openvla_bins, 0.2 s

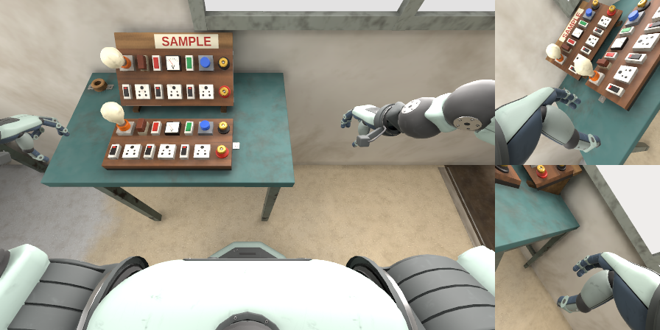R 277 -84 568, 0 46 89, -17 -88 45, 49, tips 12 8 104, 20 70 105, 5 70 105, -8 34 55. L -472 -49 516, 0 45 89, -18 88 -44, 63, tips 13 -2 104, 20 -77 105, 5 -77 105, -8 -33 56. Base. Head 0 63. Camera 571, 0 -45 -89

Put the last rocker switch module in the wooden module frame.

done
